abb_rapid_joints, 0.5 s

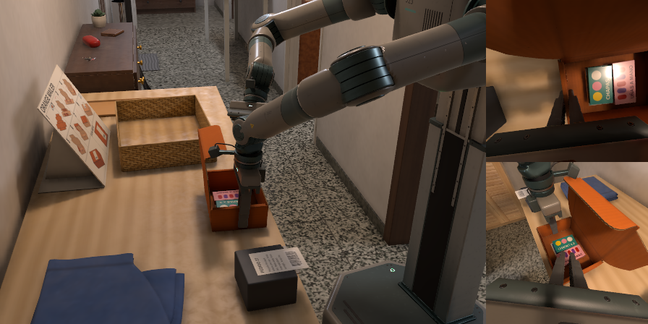R joints 53 52 -80 119 45 -44 31, 579 -134 120, 44 52 -74, 70 -71 -8, 11. L joints 85 9 -124 79 87 -53 60, 640 29 25, 7 -2 -100, -22 -97 0, 9. Torso joints 798. Base. Camera 1075 1109 788, -33 -83 -45, -93 37 0
T_ROB_R: MoveAbsJ [53.1,52.3,-80.0,119.0,44.6,-43.6,30.9], vmax, fine, tool0;
T_ROB_R: g_MoveTo 11.0;
T_ROB_L: MoveAbsJ [84.8,9.5,-123.7,78.6,86.9,-52.9,60.1], vmax, fine, tool0;
T_ROB_L: g_MoveTo 8.9;
Set_torso [797.7];
Set_base [0.0,0.0,0.0];

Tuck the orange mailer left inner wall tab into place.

T_ROB_R: MoveAbsJ [36.0,33.1,-70.0,119.7,8.5,-58.5,57.3], vmax, fine, tool0;
T_ROB_R: g_MoveTo 0.0;
T_ROB_L: MoveAbsJ [84.1,9.2,-123.8,77.9,86.9,-52.6,59.8], vmax, fine, tool0;
T_ROB_L: g_MoveTo 6.5;
Set_base [0.0,0.1,0.0];
